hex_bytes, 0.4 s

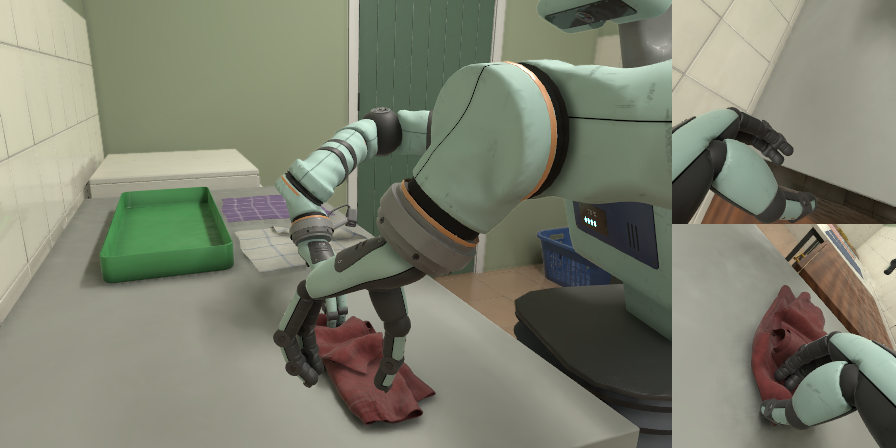R -9 329 648, 1 100 -2, 27 -3 -96, 22, tips 13 29 105, 18 64 105, 4 63 104. L 8 203 319, 0 100 0, 96 0 -28, 40, tips 13 -13 104, 18 -66 106, 4 -66 105. Base. Camera 346, 0 28 96, 100 0 0

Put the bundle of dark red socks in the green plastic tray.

800800800800800800D137F9846804800811804800800800800800800800800800817800800800800800800800800800800800800
